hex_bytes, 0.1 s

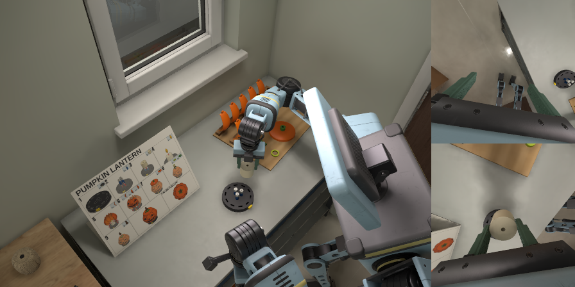R 115 1118 830, 0 100 0, 99 0 -11, 53. L 61 955 352, 0 100 0, -5 0 100, 110. Base. Camera 1262, 0 77 64, 100 1 0

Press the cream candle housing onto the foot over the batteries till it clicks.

73D7A18427FC8027F69B5800800800800800800000800800800
